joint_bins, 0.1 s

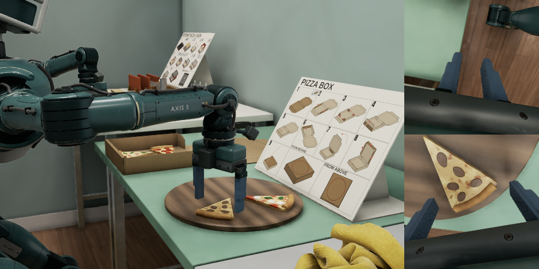R joints 111 76 -110 91 95 -90 -9, 436 -474 852, 0 -1 -100, 40 -92 1, 102. L joints 88 79 -68 136 109 -95 -30, 296 257 906, 0 -17 -98, -100 -1 0, 28. Torso joints 255. Base. Camera 57 -1303 1198, 37 90 -22, 92 -38 0

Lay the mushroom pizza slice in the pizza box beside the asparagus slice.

126 128 127 128 127 131 129 236 128 128 128 128 128 128 128 65 128 128 128 128
